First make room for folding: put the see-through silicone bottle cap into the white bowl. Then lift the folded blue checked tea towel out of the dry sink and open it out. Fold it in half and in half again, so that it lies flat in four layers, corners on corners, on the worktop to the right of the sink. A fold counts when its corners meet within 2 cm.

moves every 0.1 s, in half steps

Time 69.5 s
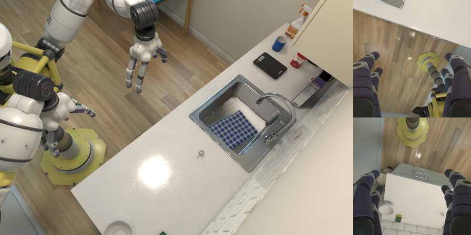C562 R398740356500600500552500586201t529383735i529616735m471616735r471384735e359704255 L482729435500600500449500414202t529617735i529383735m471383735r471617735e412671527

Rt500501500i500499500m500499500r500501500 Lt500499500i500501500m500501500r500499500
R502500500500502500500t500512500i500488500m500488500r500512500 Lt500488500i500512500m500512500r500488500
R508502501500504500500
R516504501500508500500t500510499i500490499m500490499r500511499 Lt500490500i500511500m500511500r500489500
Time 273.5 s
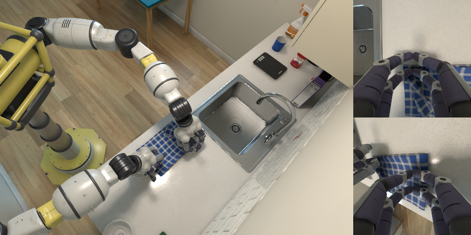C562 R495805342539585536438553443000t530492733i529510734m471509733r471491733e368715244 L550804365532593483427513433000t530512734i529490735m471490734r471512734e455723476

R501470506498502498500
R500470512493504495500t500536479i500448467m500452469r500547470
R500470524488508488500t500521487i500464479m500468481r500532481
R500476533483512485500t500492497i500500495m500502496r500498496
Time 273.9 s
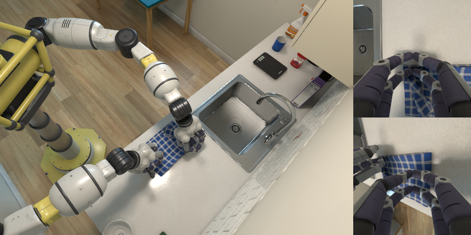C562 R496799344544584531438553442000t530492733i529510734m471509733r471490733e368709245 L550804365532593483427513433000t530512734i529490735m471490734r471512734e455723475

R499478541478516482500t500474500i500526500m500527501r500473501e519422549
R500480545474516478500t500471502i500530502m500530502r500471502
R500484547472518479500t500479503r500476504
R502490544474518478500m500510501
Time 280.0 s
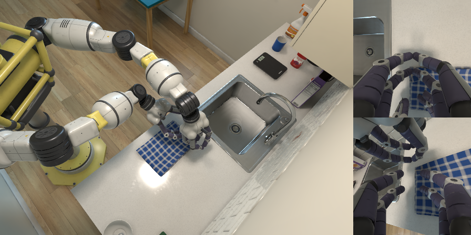C562 R532794387577558472440550438050t530462735i529538735m471538734r471462735e402703322 L557792364532593482427512433000t530512734i529490734m471489734r471512734e453719468

hold
hold
R499500504 L500502502498500502500
R500502512 L498504502495500505500
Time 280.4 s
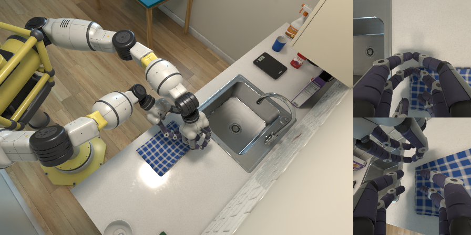C562 R532794387577558472440550438050t530462735i529538735m471538734r471462735e402703323 L556792364532593482427512433000t530512734i529490734m471489734r471512734e453719469

R500504522 L497510505492500510500
R499504529e503502528 L493516507490500512500t500499499
R499506531e502500534 L494518509488500512500
R499506531e503508528 L491516508490500510500
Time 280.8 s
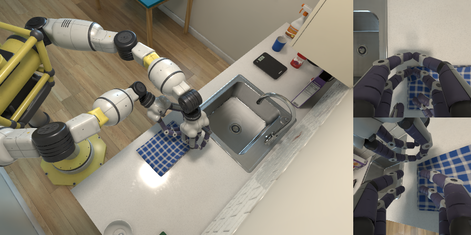C562 R532795392577558472440550438050t530462735i529538735m471538734r471462735e403704328 L555795365525594476427502432000t530513734i529490734m471489734r471512734e454722472

R500510522e503512518 L493516507493500507500i500503499
R500512514 L492516501
R501512508 L494514503498500502500
R499512506 L496512503
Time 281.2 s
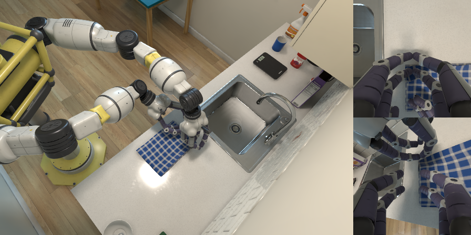C562 R532797396577558472439550438050t530462735i529538735m471538734r471462735e403706331 L553798366521594473427497432000t530513734i529490734m471489734r471512734e455725475

R499508504 L498510500
R500506502 L498508500
hold
R500502502 Lm500502499
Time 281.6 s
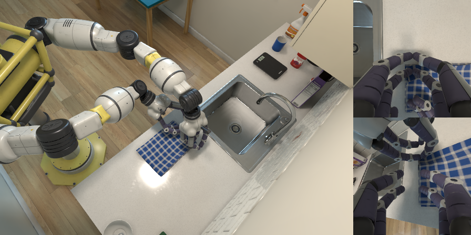C562 R532798397577558472440550438050t530462735i529538735m471537734r471462735e404707332 L553800366521594473427497432000t530513734i529490734m471489734r471512734e455726476

Rm500500501 Lr500498499
hold
Rm500501501
R500502500 L500502498
L502506498
L502512500t500498499r500497499
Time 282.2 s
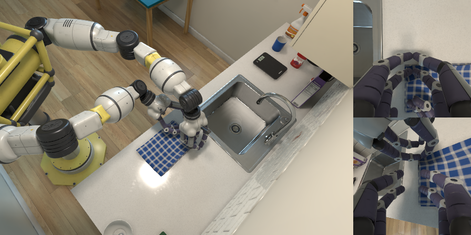C562 R532798397577558472440550438050t530462735i529538735m471537735r471462735e404707332 L553800366521594473427497432000t530513734i529490734m471489734r471512734e455726476

Rm500502500 L502516500
L504518499
L504516497m500503499e498502498
Rm500503501 L504510497t500496499i500507498m500506498r500494498
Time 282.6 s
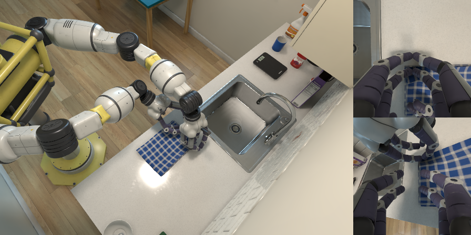C562 R532799397577558472440550438050t530462735i529538735m471537734r471462735e404707332 L553804366521594473427496432000t530512734i529490734m471489734r471512734e455728475

L506504497
L507502495t500495499
L509504492i500507497m500506498r500494498
L508502490
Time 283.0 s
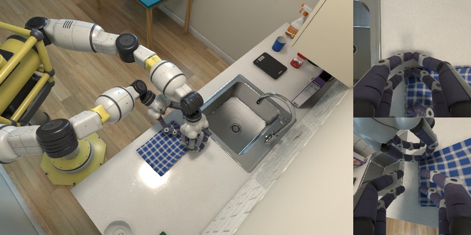C562 R532798397577558472440550438050t530462735i529538735m471537735r471462735e404707332 L555804365521594473427496432000t530512734i529491735m471490734r471511734e454728472

L506500491
Rm500503501 L509500492500500498500
L509502492
hold
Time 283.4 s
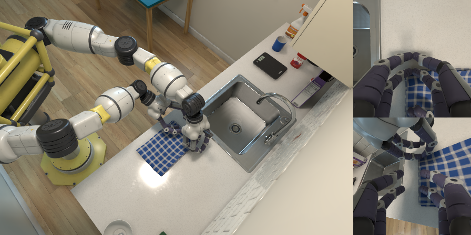C562 R532798397577558472440550438050t530462735i529538735m471537735r471462735e404707332 L556804363521594473427496432000t530512735i529491735m471490734r471511734e453729467

L503500495
hold
Rm500504500
hold
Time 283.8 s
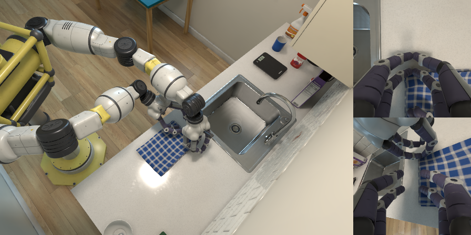C562 R532798397577558472440550438050t530462735i529538735m471537735r471462735e404707332 L557804363521594473427497432000t530512735i529491735m471490734r471511734e453729466

hold
L502494500
L502488500
Rm500504501 L498484500
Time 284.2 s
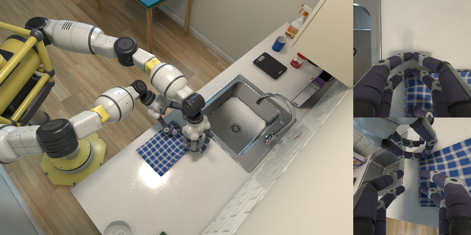C562 R532798397577558472440550438050t530462735i529538735m471538734r471462735e404707332 L557803363521594473427497432000t530512735i529491735m471490734r471511734e453728466

L494484503
L492490512
Rm500503502 L487498517t500497499i500504498m500503499r500497499
L488506514t500498499
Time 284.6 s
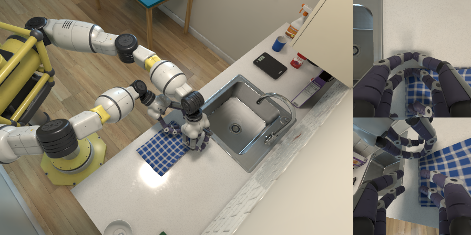C562 R532798397577558472440550438050t530462735i529538735m471538734r471462735e404707331 L555801365522594473427497432000t530512735i529490735m471490734r471512734e454727472

L493512507
L496516501
L500518500i500504499
L502512500m500503499
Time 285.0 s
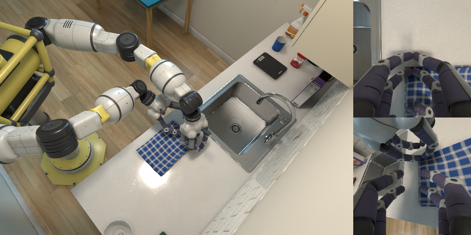C562 R532798397577558472440550438050t530462735i529538735m471537735r471462735e404707331 L554804365521594473427497432000t530512735i529490735m471489734r471512734e455728474

L502508498t500496498i500507497m500506497r500494497
Rm500504500 L503506495
L507506495
L509504492t500495498i500507497r500494498
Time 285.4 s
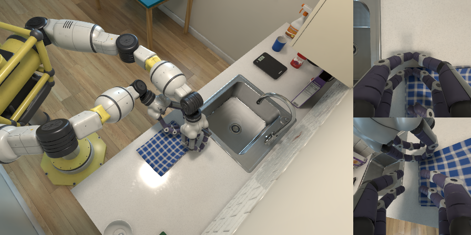C562 R532798397577558472440550438050t530462735i529538735m471538735r471462735e404707332 L555804365521594473427497432000t530512734i529491734m471491733r471512734e455729472

L508504490
L509504492
L507502495
Lm500505499
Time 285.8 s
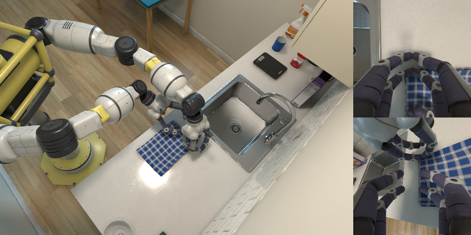C562 R532798397577558472440550438050t530462735i529538735m471538734r471462735e404707332 L556805364520594473427496432000t530512734i529491734m471491733r471512734e454729468

hold
L502502498
hold
hold
R500498500 L500498500
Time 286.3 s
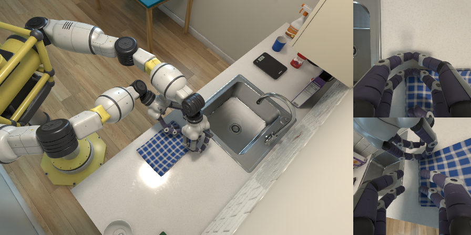C562 R532798397577558472440550438050t530462735i529538735m471538734r471462735e404707332 L556804363521594473427497432000t530512734i529491734m471491734r471512734e453729468

R500494500 L502492500
R500486500m500503501 L502482500
R498476500 L500472500
R491468497m500499500 L499464506e501474506
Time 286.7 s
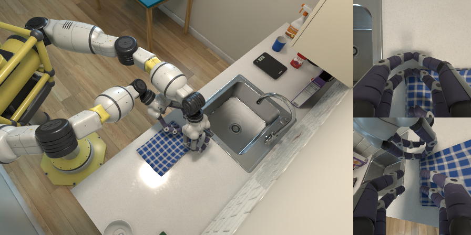C562 R532796397577558472440550438050t530462735i529538735m471541735r471462735e403705331 L557801363521594473427497432000t530512734i529491734m471490734r471512734e453728468

R481466493t500494500i500506500m500504499r500494500 L500458514t500496499i500506498m500505498r500494498
R465466488t500482500i500518500m500515499r500482500 L505456528t500508500i500493500m500492500r500506500
R449466485t500482500i500519500m500517500r500482500 L505456538t500527501i500469501m500469501r500529501
R433464479m500512500 L507454552t500534501i500457501m500456501r500543501
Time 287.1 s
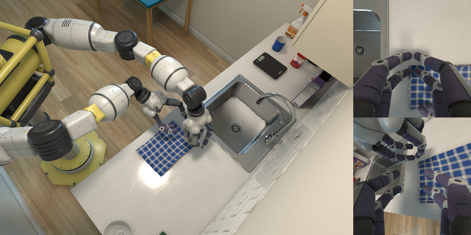C562 R525789395577557473440551438080t530446735i529552735m471553735r471448735e401698325 L557792368522594473427497432016t530523735i529481735m471480734r471520734e454722473

R425464477e478448457 L506452558t500535500i500461500m500462500r500537500
R420466476r500498500e475446462 L505454560r500521499
R420468476e475450464 L503458560e504474554
R418468476e476454466 L499462563
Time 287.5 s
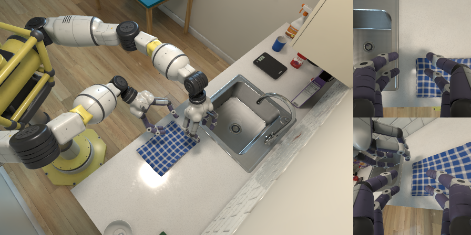C562 R508781390578557473441551437089t530443735i529558735m471557735r471443735e396687315 L558783381522594473427497432088t530557735i529443735m471443734r471557735e456717486

R419470478e476458470 L493464562
R419472480e477460472 L489470563
R417474478e475460474 L487472565
R417474478e475462474 L485472564
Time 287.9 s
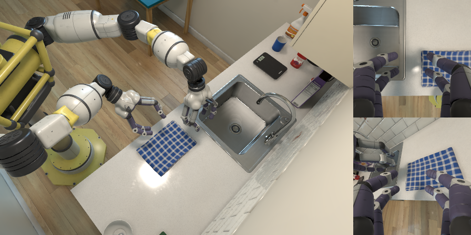C562 R491775386578557474441552437089t530443735i529558735m471557735r471443735e390678307 L556776394523593473427498432089t530558735i529443735m471443734r471558735e457713502

R417472480e473462476 L485472564
R417472478e474464478 L485474566
R417474478e472464479 L485474566
R425476481e474468482 L488474559
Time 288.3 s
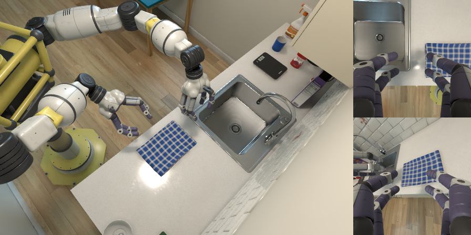C562 R473769382578557474441552438089t530443735i529558735m471557735r471443735e384670300 L553770408523593472427498432089t530558735i529443735m471443734r471558735e455710517

R438480485e480474489 L490478548
R457486487e487482494 L494488534
R472492493e492488499 L496494521
R487496496 L498496511
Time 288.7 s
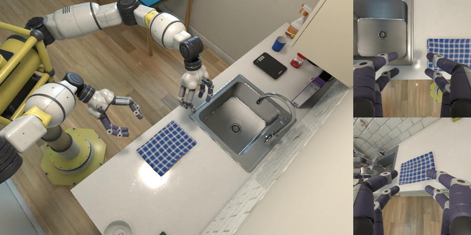C562 R463765379578557473441551438089t530443735i529558735m471557735r471443735e380666297 L551766415522594472427497432089t530558735i529443735m471443734r471558735e454709524

hold
hold
hold
hold
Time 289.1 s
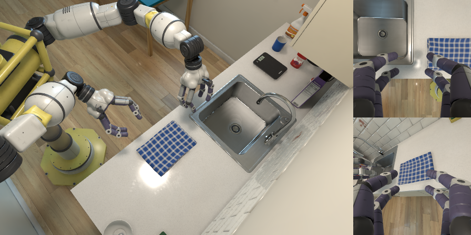C562 R462765379577558472440550438089t530443735i529558735m471557735r471443735e380666297 L551766416521594472427497432089t530558735i529443735m471443734r471558735e454709524

hold
hold
hold
hold
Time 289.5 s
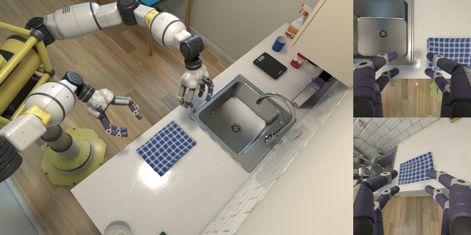C562 R462765379577558472440550438089t530443735i529558735m471557735r471443735e380666297 L551766416521594473427497432089t530558735i529443735m471443734r471558735e454709523

hold
hold
hold
hold
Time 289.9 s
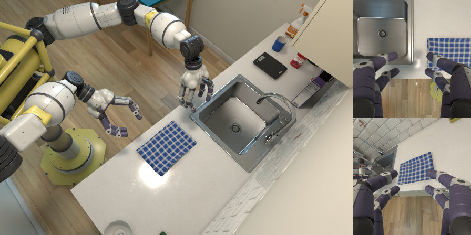C562 R462765379577558472440550438089t530443735i529558735m471557735r471443735e380666297 L551766416521594473427497432089t530558735i529443735m471443734r471558735e454709523

done
